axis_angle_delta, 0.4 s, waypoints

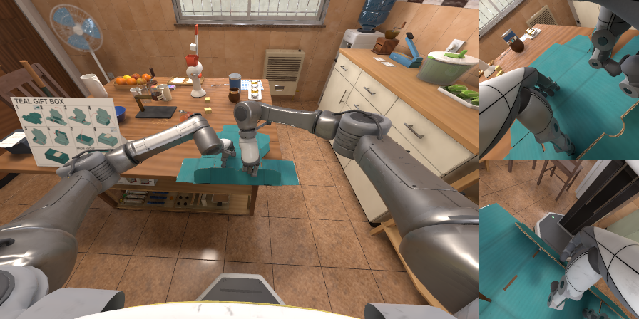R 568 -29 52, 20 3 -98, -97 -14 -20, 26, tips 15 20 122, 17 78 122, 7 47 80, -11 44 71. L 639 75 17, 2 -5 -100, -98 22 -3, 101, tips 9 7 134, 25 -113 135, 6 -109 135, -11 -113 131. Base. Head 2 47. Camera 134 4 573, 68 3 -74, 4 -100 0

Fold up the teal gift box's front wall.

right position: -5.7 -3.7 3.1; rotation: -0.16 -0.76 0.63 0.8; gripper: 2.5; thumb: 0.0 0.0 0.0; index: 0.0 -0.1 0.1; middle: 0.1 0.1 0.0; ring: 0.0 0.0 0.0
left position: -0.3 0.1 -1.1; rotation: 0.16 0.98 0.10 1.7; gripper: 9.8; thumb: 0.0 -0.1 0.0; index: 0.0 0.0 0.0; middle: 0.0 0.4 0.2
base: 0.0 -0.1 0.0
